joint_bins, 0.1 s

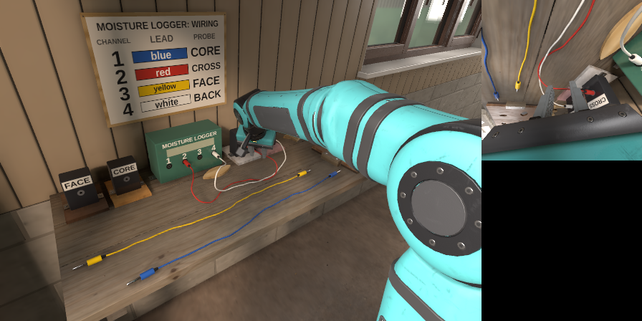R joints -3 0 107 -22 49 46, 743 -24 99, 43 -26 -86, 52 85 1, 30. Camera -3 241 540, 83 -23 -51, -25 -97 2

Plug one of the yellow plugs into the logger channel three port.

132 129 128 125 131 138 70
